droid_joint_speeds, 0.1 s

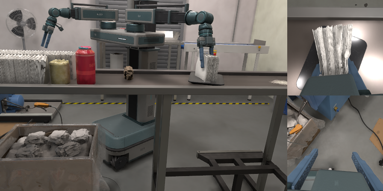R joints 5 2 19 0 -69 -1, 556 -214 934, 36 -3 -93, -8 -100 0, 80. L joints 85 106 98 10 -70 -27, 146 849 935, 20 32 -93, 87 -50 1, 38. Torso joints 667. Camera 1151 1493 1152, -64 -70 -32, -75 66 4

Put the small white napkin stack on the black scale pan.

[0.00, 0.000, 0.000, 0.00, 0.00, 0.00, 0.00, 0.00, 0.001, 0.001, 0.01, 0.01, 0.00, 0.03, 0.000]
